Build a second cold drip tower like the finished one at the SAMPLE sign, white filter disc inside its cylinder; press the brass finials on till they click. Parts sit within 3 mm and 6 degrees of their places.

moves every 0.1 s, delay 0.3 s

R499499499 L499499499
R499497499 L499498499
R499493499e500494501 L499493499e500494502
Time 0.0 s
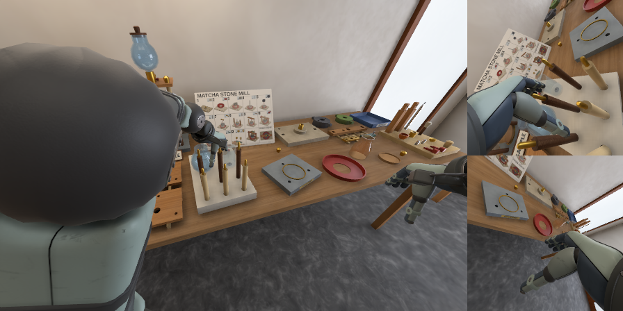C537 R592571302499600500540500592081t513490603i518589604m503590605r489590602e603527217 L490584355499600500460499408081t513510603i518411604m503411605r489410602e483514268 E523537

R499487499e500487501 L499487499e500487502
R499481499e500481501 L499481499e500481502
R499476499e499478501 L499476499e500479501
R499473500e498477501 L499473500e499478500
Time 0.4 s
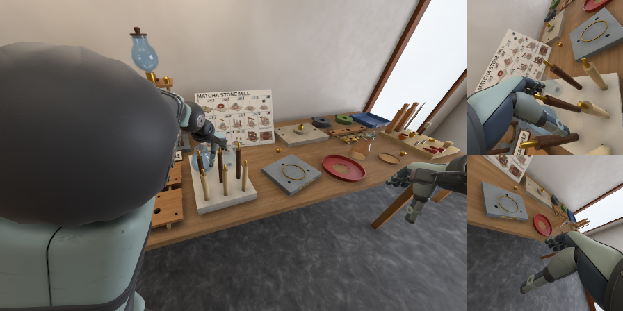C537 R592570301499600500540500592081t513490603i518589604m503590605r489590602e603527217 L490583355499600500460499408081t513510603i518411604m503411605r489410602e482514268 E523537

R499476499e499479501 L499476500e499479501
R499478499e500480501 L499479499e500480501
R499479499e500480501 L500479499e501480501
R499479499e500479501 L499479499e500480501
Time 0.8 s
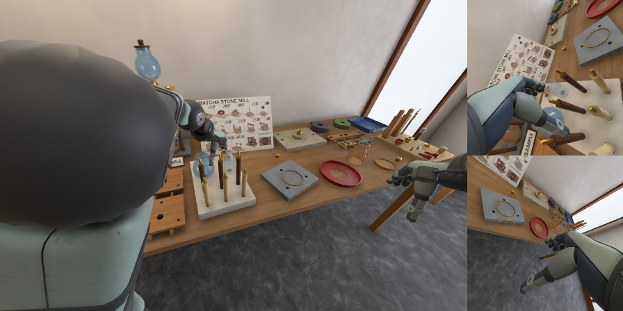C537 R592569301499600500540500592081t513490603i518589604m503590605r489590602e603526217 L490582355499600500460499408081t513510603i518411604m503411605r489410602e482513267 E523537

R499479499e500479501 L499478499e500480501
R499480500e500480502 L499480499e500480502
R499480500e500480502 L499480499e500480502
R499480499e501480501 L499481500e500480502
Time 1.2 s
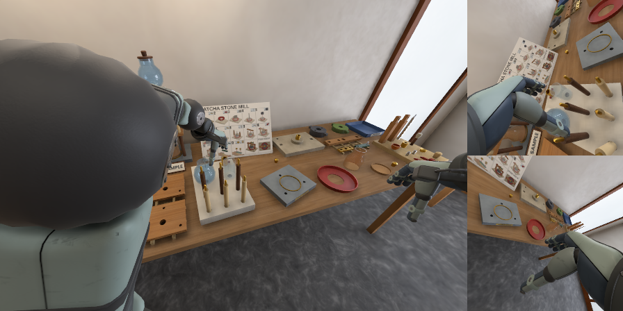C537 R592569301499600500540500592081t513490603i518589604m503590605r489590602e603527217 L490582355499600500460499408081t513510603i518411604m503411605r489410602e482514267 E523537

R499479499e500480501 L499479500e500480502
R499479499e500480501 L499479499e501480502
R499479499e500480501 L499479499e501480501
R499479499e500480501 L499480499e500480502
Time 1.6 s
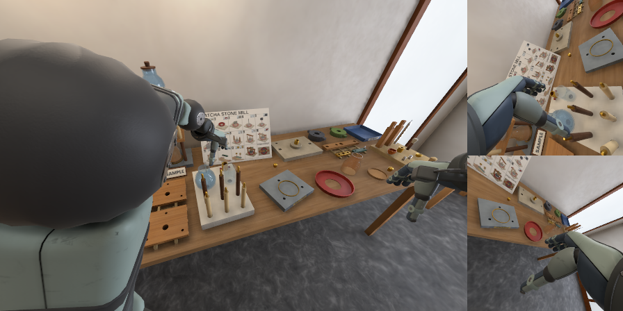C537 R592569301499600500540500592081t513490603i518589604m503590605r489590602e603527217 L490582355499600500460499408081t513510603i518411604m503411605r489410602e482514267 E523537

R499482499e501481501 L499482499e501481502
R499487499e503483501 L499487499e502482503
R499494499 L499494499
hold
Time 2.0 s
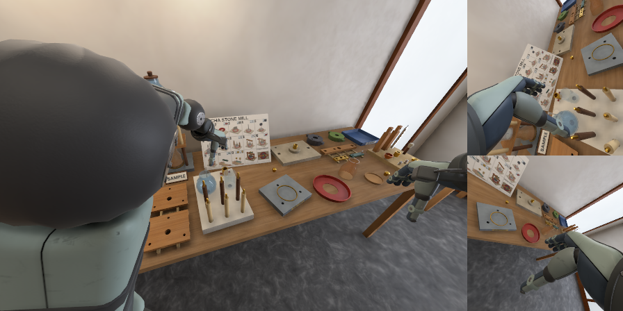C537 R592569301499600500540500592081t513490603i518589604m503590605r489590602e603526217 L490582355499600500460499408081t513510603i518411604m503411605r489410602e482513267 E523537

hold
hold
hold
R499498499
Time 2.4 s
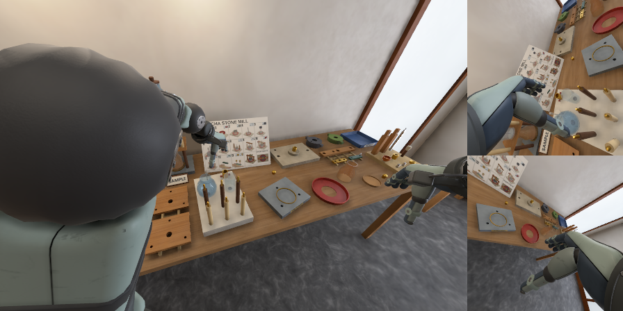C537 R592571301499600500540500592081t513490603i518589604m503590605r489590602e603527217 L490584355499600500460499408081t513510603i518411604m503411605r489410602e482514268 E523537

Le495498501
Le488495500
Le485495500
hold
hold
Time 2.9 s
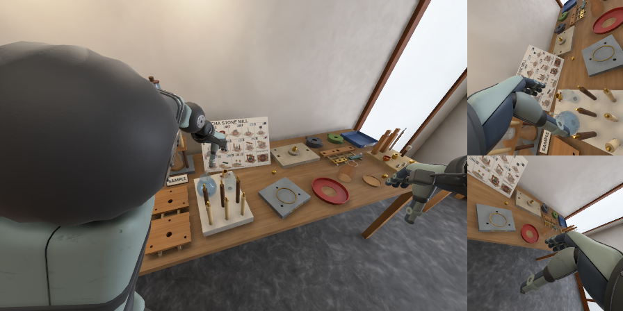C537 R592571301499600500540500592081t513490603i518589604m503590605r489590602e603527217 L490584355499600500460499408081t513510603i518411604m503411605r489410602e482513268 E523537

hold
hold
B502497503
B507490509
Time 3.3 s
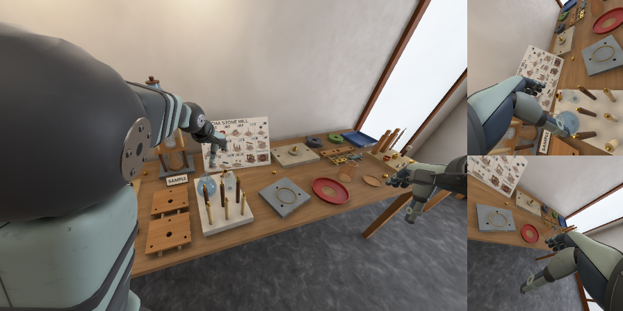C537 R592571301499600500540500592081t513490603i518589604m503590605r489590602e603526217 L490584355499600500460499408081t513510603i518411604m503411605r489410602e478512267 E523537

B513481516
B519472523
B524465530
B529459536
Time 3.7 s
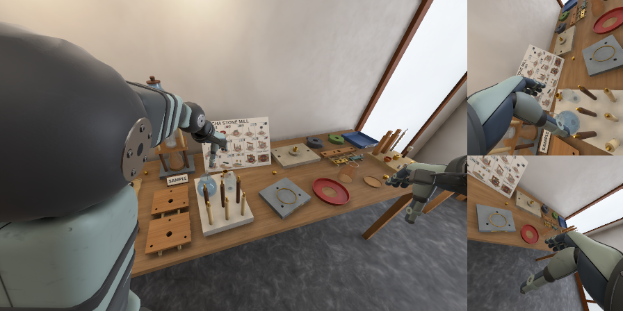C537 R592570302500600500540500592081t513490603i518589604m503590605r489590602e606527219 L490583355500600500460500408081t513510603i518411604m503411605r489410602e481512268 E523537

B533454541
B537449545
B539446547
B540445548
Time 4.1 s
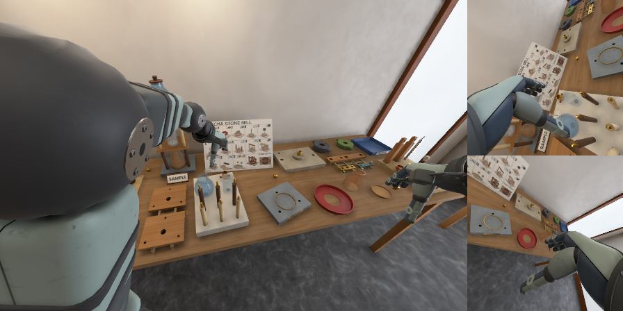C537 R592571302499600500540500592081t513490603i518589604m503590605r489590602e603527218 L490584355499600500460499408081t513510603i518411604m503411605r489410602e478512268 E523537

B540445549
B540446548
B538448546
B535451543
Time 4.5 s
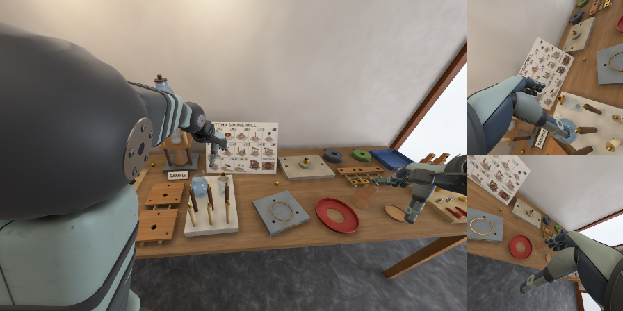C537 R592571302499600500540500592081t513490603i518589604m503590605r489590602e603526218 L490584355499600500460499408081t513510603i518411604m503411605r489410602e478512268 E523537

B531456539
B527461534
B522468528
B517476521
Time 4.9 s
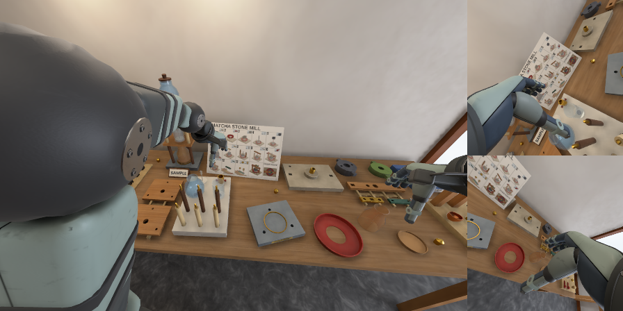C537 R592571302499600500540500592081t513490603i518589604m503590605r489590602e602526217 L490584355499600500460499408081t513510603i518411604m503411605r489410602e477512267 E523537

B511485513
B505493506
hold
hold
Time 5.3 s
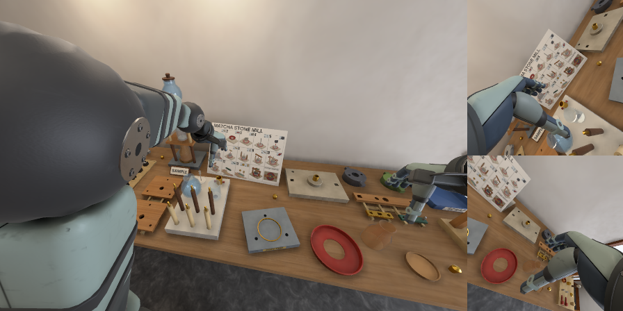C537 R591571301499600500540500592081t513490603i518589604m503590605r489590602e602526218 L489583355499600500460499408081t513510603i518411604m503411605r489410602e477512267 E523537

hold
hold
hold
hold
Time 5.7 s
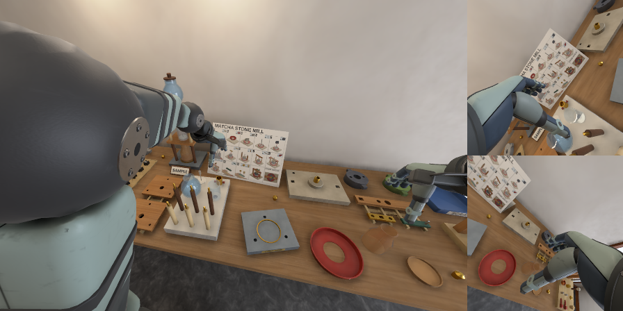C537 R592570301500600500540500592081t513490603i518589604m503590605r489590602e603526217 L489583355499600500460500408081t513510603i518411604m503411605r489410602e478512267 E523537

hold
hold
E494506
E474526
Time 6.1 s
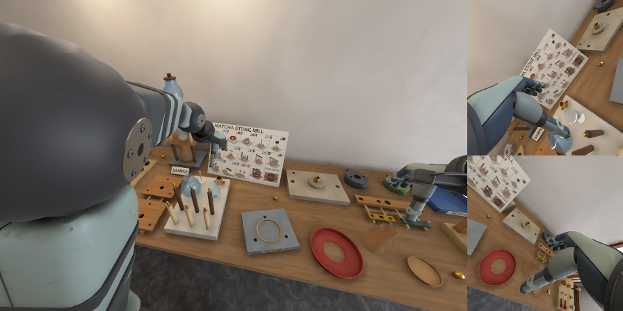C537 R592571301499600500540500592081t513490603i518589604m503590605r489590602e603526217 L490584355499600500460499408081t513510603i518411604m503411605r489410602e478512267 E523537

E445555
E421578
E417583
E436564
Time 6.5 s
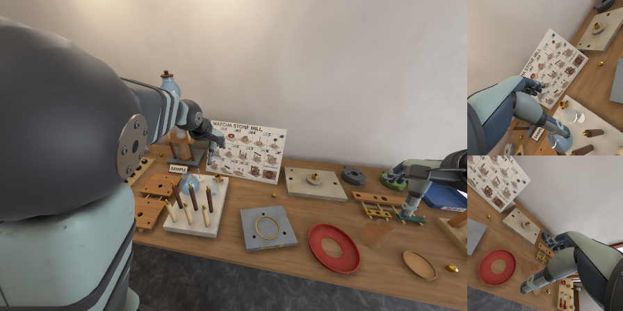C541 R588569307499600500535500594081t513490603i518589604m503590605r489590602e604525223 L483582355499600500465499406081t513510603i518411604m503411605r489410602e476511266 E520540

hold
hold
hold
hold
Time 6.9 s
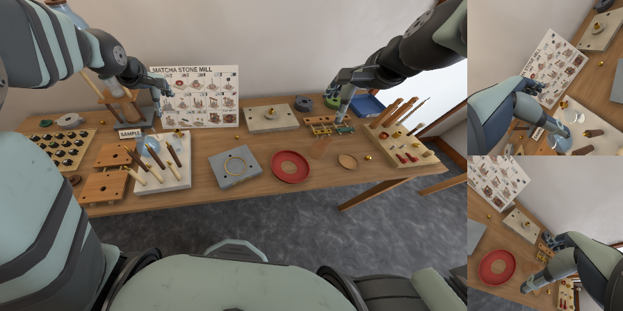C559 R559563333499600500504500600081t513490603i518589604m503590605r489590602e600519259 L444576345499600499497499400081t513510603i518411604m503411605r489410602e465504259 E502558

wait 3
Rt500499500i500502500
Rt500493497i500508496m500505498r500502499
Rt498486492i500515491m500512493r500508496
Rt499483489i500519487m500514491r500514492
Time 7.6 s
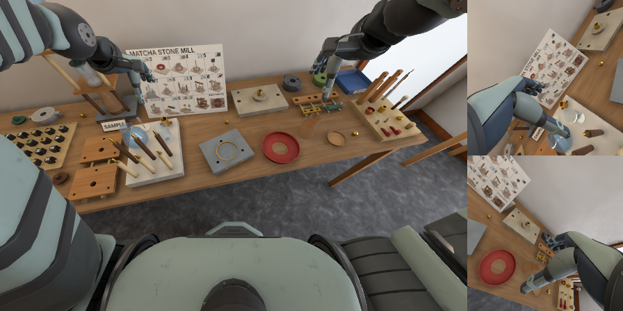C560 R555562335499600500500500600081t512490603i518589604m503590605r489590602e599518262 L440575344499600499500499400081t513510603i518411604m503411605r489410602e464503259 E500560

Rt498485488i500516488m500513490r500515490
Rt501491492i500511490m500511491
Ri500504495r500508493
Rr500505495
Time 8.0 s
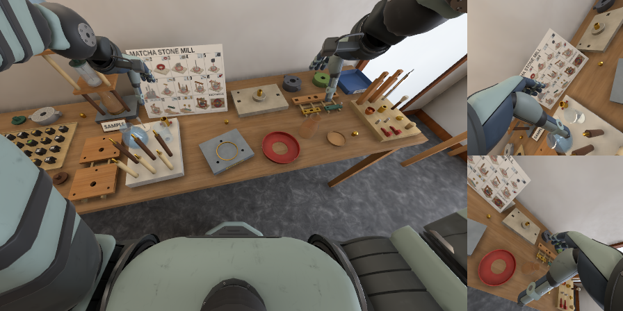C560 R555562335499600500500500600081t511473593i518606594m503603597r489602595e599518262 L440575344499600499500499400081t513510603i518411604m503411605r489410602e464503259 E500560

Ri500498501m500501500r500502499
R503503500t500503503i500495504m500496504r500495504 L499502498500502500500
R508509502t500507506i500492507m500495504r500495504 L499504495500504500500
R515517505500499500500t500508506i500496503m500494504r500494504 L499507493500507500500
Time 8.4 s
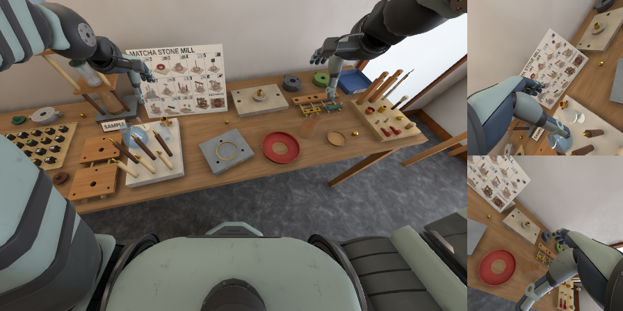C560 R555562335499600500500500600081t512469589i518610589m503610591r489610589e599518262 L440575344499600499500499400081t513510603i518411604m503411605r489410602e464503259 E500560

R522524507t500503502i500496503m500494504r500495504 L499509491500511500500
R529531509500499500500i500496503m500495504r500496503 L498510490500514500500
R532535511500498500500t501500500 L497510489500516500500
R534537511500498500500t500502501 L497510489500517499500
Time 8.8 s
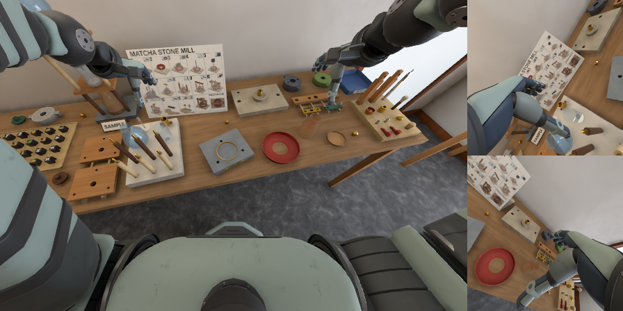C560 R562569338499600500500500600081t512476595i518603595m503604596r489603594e604523263 L440578342499600499489499401081t513510603i518411604m503411605r489410602e461503259 E500560

R534537511501498500500t500503502 L498510490500518499500
R534538511501497499500i500497501m500498500 L497510490500518500500
R534538511t500509505i500494503m500496501 L497510490501517500500
R534538511500498500500t500500501i500501500m500501500 L497509490501517500500
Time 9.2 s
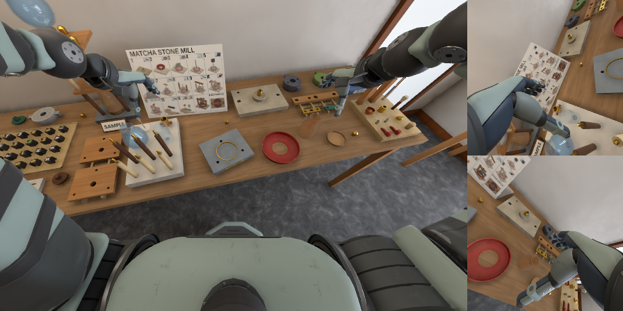C560 R574583342499600499497501600081t513477596i518600598m503601599r489601596e611531263 L439582338500600500468499405081t513510603i518411604m503411605r489410602e455502260 E500560

R534538511500497500500t500499500m500502500 L497509490500518500500
R534538511501497500500 L497510490500517500500
R534538512501497500500i500501499 L497510489500516499500
R534538511 L498509489500514499500
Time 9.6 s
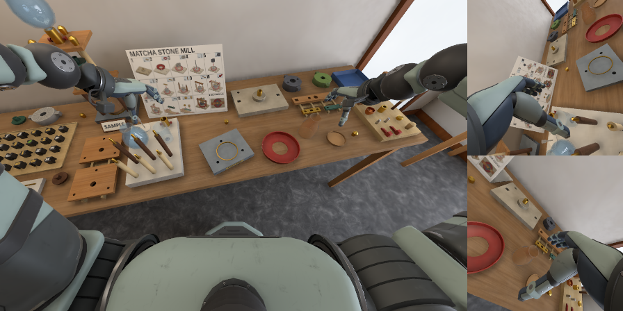C560 R591602348500600499493501600081t513480598i518599599m503600599r489601596e620545262 L438587334499600500442500419081t513510603i518411604m503411605r489410602e445503263 E500560

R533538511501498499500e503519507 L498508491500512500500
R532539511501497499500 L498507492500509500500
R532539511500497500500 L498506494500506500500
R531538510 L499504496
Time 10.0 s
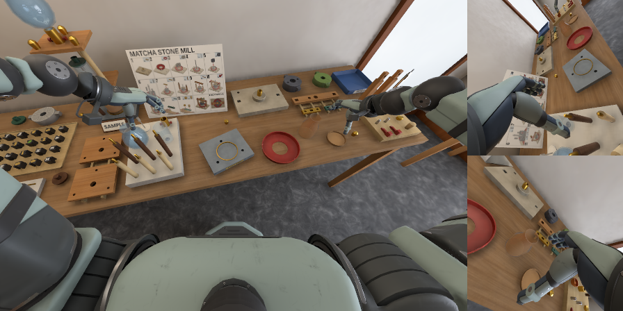C561 R604617352500600500490500599081t513478597i518600598m503601599r489601596e622551263 L438590330500600500427501432081t513510603i518411604m503411605r489410602e440505265 E500560

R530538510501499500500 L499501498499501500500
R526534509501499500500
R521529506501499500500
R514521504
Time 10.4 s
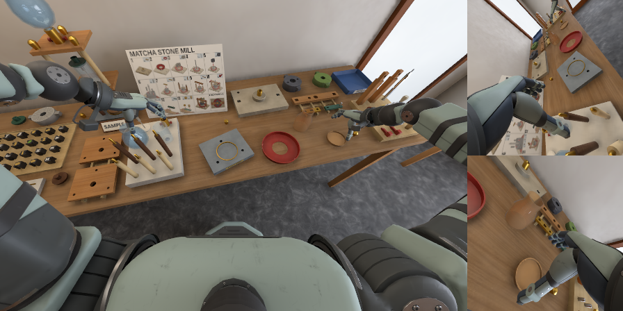C561 R618634357500600499486501599081t513478597i518600598m503601599r489601596e621558268 L437593328500600500422500437081t513510603i518411604m503411605r489410602e438506266 E500560

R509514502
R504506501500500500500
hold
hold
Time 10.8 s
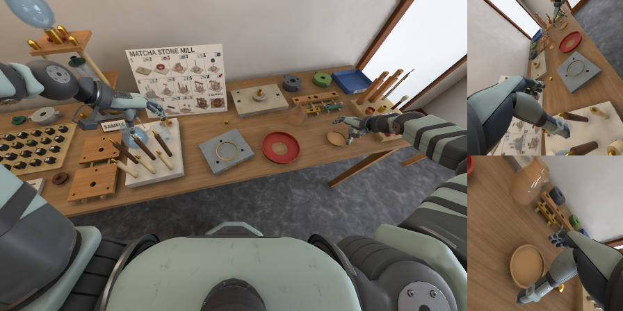C561 R627646360500600500485500599081t513478597i518600598m503601599r489601596e619564274 L437592328500600499422500438081t513510603i518411604m503411605r489410602e438506266 E500560

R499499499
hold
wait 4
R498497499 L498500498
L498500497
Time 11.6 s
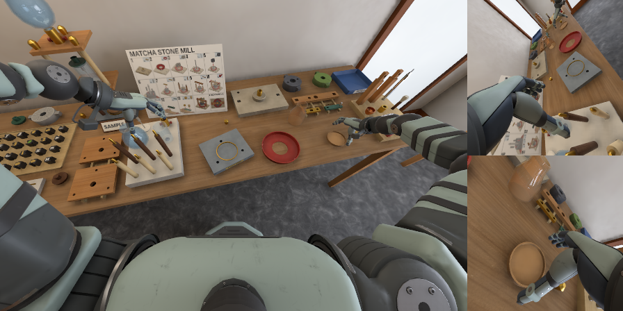C561 R628648360500600500485500599081t513478597i518600598m503601599r489601596e618566276 L437592328500600500422500437081t513510603i518411604m503411605r489410602e438506266 E500560

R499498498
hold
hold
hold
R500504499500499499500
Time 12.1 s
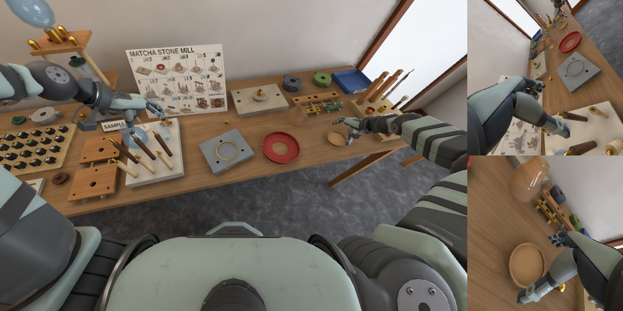C561 R628647360500600500485500599081t513478597i518600598m503601599r489601596e618566275 L437592328500600499422500437081t513510603i518411604m503411605r489410602e438506266 E500560

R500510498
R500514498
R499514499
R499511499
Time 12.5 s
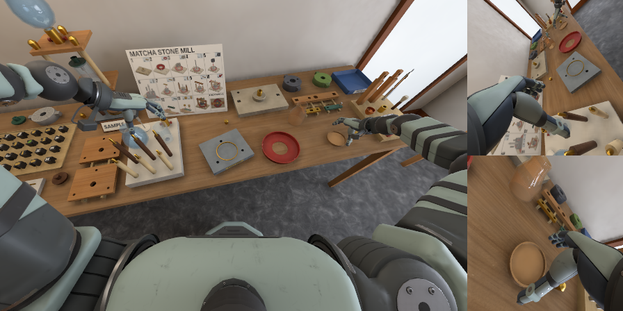C561 R628649360501600500484500599081t513478597i518600598m503601599r489601596e618566276 L437592328500600500422500437081t513510603i518411604m503411605r489410602e438506266 E500560

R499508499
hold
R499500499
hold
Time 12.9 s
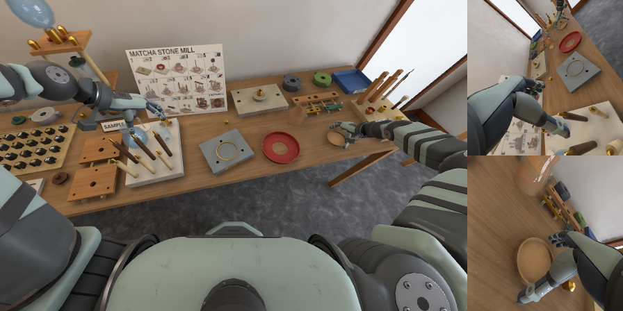C561 R628654360501600500484500599081t513478597i518600598m503601599r489601596e617569277 L437592328500600499422500437081t513510603i518411604m503411605r489410602e438506266 E500560

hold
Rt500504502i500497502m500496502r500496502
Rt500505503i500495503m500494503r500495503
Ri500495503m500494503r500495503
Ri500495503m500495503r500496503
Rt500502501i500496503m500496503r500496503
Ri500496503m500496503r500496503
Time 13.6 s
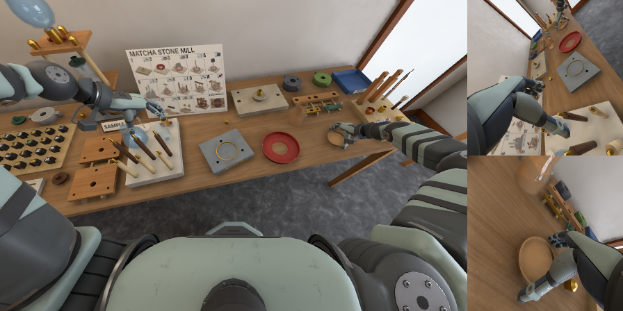C561 R628655360501600500484500599081t513481599i518598599m503598601r489598597e617570278 L437592328500600500422500437081t513510603i518411604m503411605r489410602e438506266 E500560

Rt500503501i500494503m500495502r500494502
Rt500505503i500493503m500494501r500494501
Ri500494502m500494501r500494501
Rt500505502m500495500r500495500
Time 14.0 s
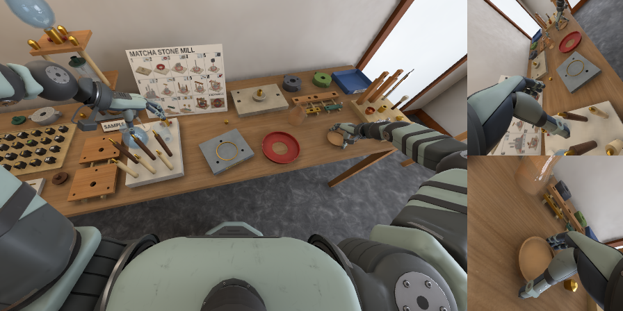C561 R628655360501600500484500599081t512484601i518593603m503592604r490593601e617570278 L437592328500600500422500437081t513510603i518411604m503411605r489410602e438506266 E500560

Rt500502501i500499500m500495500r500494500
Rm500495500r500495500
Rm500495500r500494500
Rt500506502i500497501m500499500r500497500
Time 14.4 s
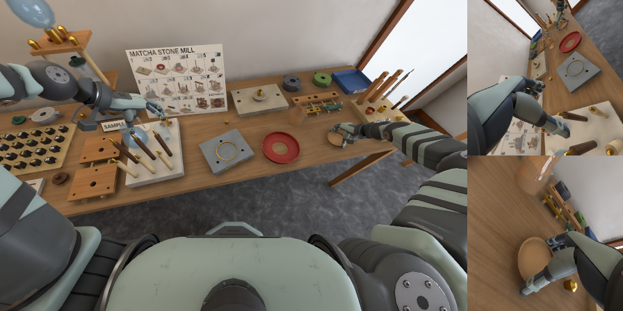C561 R628655360501600500484500599081t512487602i518587605m503586605r490585602e617570278 L437592328500600500422500437081t513510603i518411604m503411605r489410602e438506266 E500560

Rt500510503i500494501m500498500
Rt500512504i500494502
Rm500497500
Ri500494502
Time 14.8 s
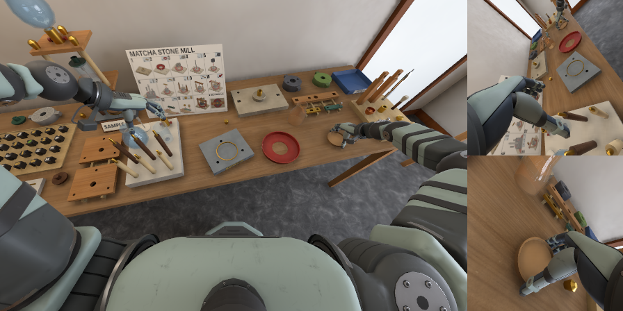C561 R628655360501600500484500599081t512488603i518586605m503584605r490579602e617570278 L437592328500600500422500437081t513510603i518411604m503411605r489410602e438506266 E500560

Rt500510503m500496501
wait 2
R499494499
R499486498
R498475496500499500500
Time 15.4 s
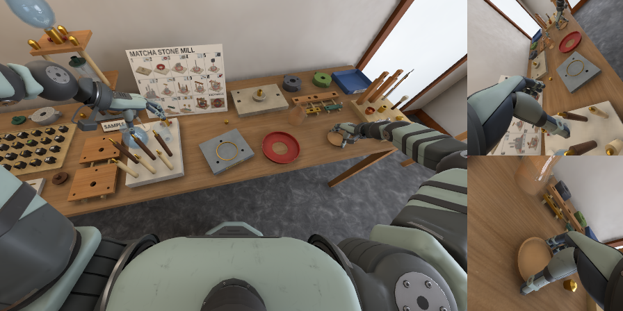C561 R628655360501600500484500599081t512488603i518586605m503584605r490580602e617570278 L437592328500600500422500437081t513510603i518411604m503411605r489410602e438506266 E500560

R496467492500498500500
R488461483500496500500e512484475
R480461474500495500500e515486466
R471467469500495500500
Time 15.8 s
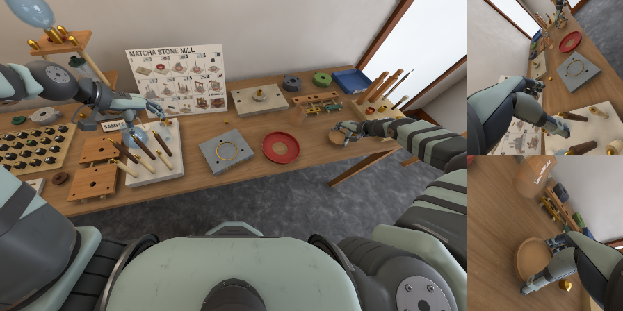C561 R628650359501600500483500599081t512488603i518586605m503584606r490580602e618566275 L437592328500600499422500437081t513510603i518411604m503411605r489410602e438506266 E500560

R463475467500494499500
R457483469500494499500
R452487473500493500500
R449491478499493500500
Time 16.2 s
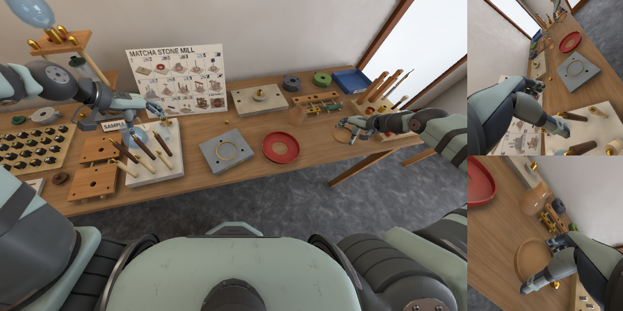C560 R618634349501600500476500597081t512488603i518586605m503584606r490580602e625561258 L437592328500600500422500437081t513510603i518411604m503411605r489410602e438506266 E500560

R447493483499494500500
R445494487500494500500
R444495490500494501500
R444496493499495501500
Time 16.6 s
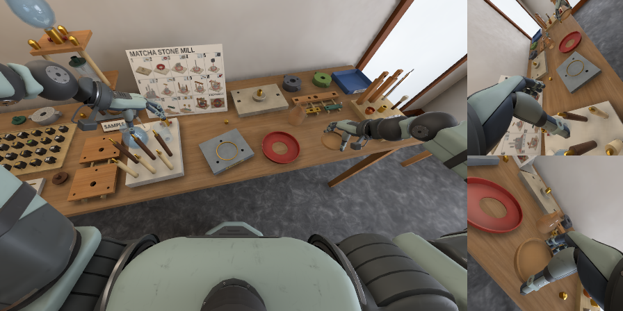C560 R600629339501600501468500595081t512489603i518586605m503584606r490580602e627563253 L437592328500600500422500438081t513510603i518411604m503411605r489410602e438506267 E500560

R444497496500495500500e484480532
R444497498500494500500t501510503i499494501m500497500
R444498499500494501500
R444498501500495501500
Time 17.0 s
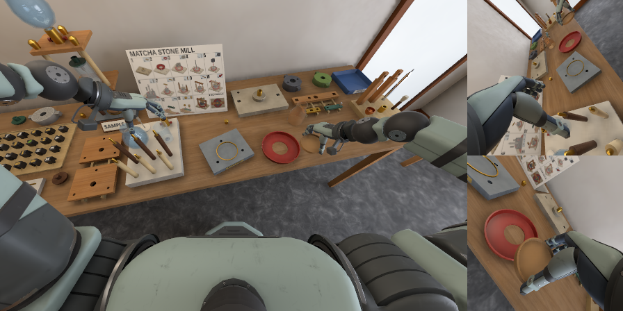C560 R574627335501600500459500591081t512489603i518586605m503584606r490580602e622554263 L437592328500600500422500437081t513510603i518411604m503411605r489410602e438506266 E500560

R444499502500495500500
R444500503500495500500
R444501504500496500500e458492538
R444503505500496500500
